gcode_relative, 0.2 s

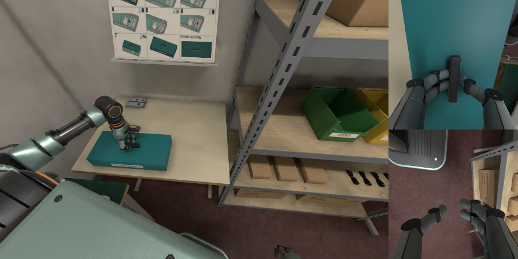R 220 -260 774, 18 -5 -98, 97 17 16, 24, tips 0 -21 146, 12 20 146, -12 20 147. L 393 470 883, 1 0 -100, -95 -30 -1, 12, tips 0 16 144, 12 -13 146, -12 -13 146. Base. Head 22 50. Camera 121 29 1490, 60 24 -77, 37 -93 0

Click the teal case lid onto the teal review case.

T1 G91 G1 X0.3 Y0.2 Z-0.1 A0.0 B0.0 C0.0 S24.3
T2 G91 G1 X0.8 Y0.0 Z8.7 A-0.1 B0.1 C0.0 S0.1
